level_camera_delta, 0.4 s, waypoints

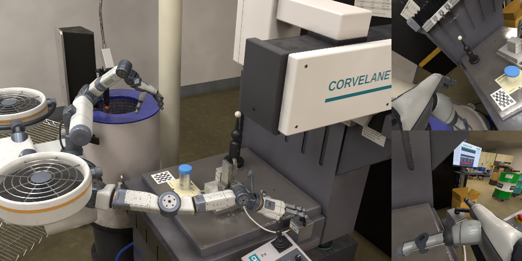R 367 1065 1372, 35 82 45, 92 -21 -33, 96, tips 92 -24 85, 27 146 94, 4 153 102, -11 43 56, -22 41 51. L -174 816 1768, 0 100 0, -87 0 -49, 96, tips 15 12 123, 21 -106 124, 4 -106 125, -13 -107 122, -28 -104 102. Camera 1118, 2 46 89, 100 -4 0

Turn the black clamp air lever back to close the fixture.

R496527500500499501500i500501499m500500500r500500500l501499501 L500500500
